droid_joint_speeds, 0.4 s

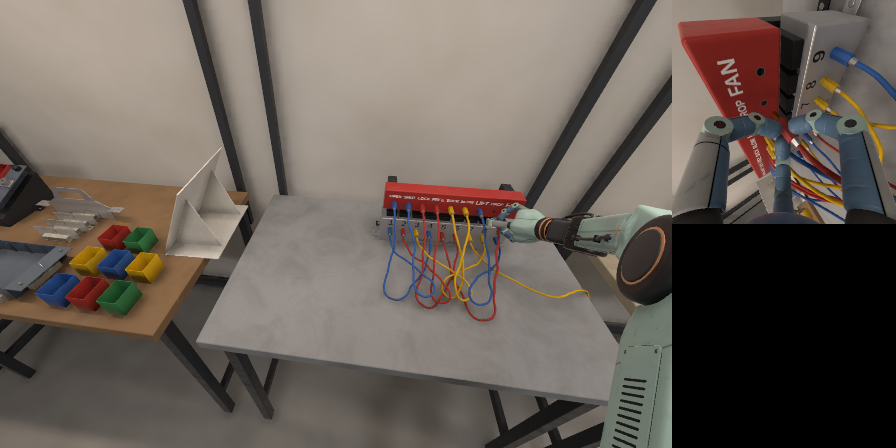R joints 24 49 74 -94 -41 -73, 747 -167 1027, 78 35 -53, -63 42 -65, 12, tips 0 -11 131, 14 6 133, -14 6 133. Torso joints 305. Base. Camera 54 222 1565, 75 11 -66, 14 -99 0

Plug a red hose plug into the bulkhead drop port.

[0.00, 0.05, -0.12, -0.08, -0.01, 0.11, 1.00, 0.000, 0.000, 0.000, 0.003, 0.003, 0.000, -0.002, 0.000, 0.000, 0.000, 0.000, 0.000, 0.000]
